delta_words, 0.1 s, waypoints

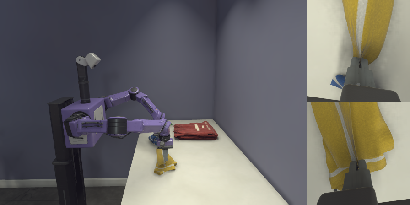R 54 595 1139, 3 100 0, 100 -3 -2, 2. L 31 619 1406, 3 100 0, -100 3 2, 2. Base. Camera 1456, -1 21 98, 100 3 0

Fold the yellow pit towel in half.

R left 26 up 83 near 14 tipright 3 close 2 L left 14 up 88 near 15 tipright 4 close 1 B500500500
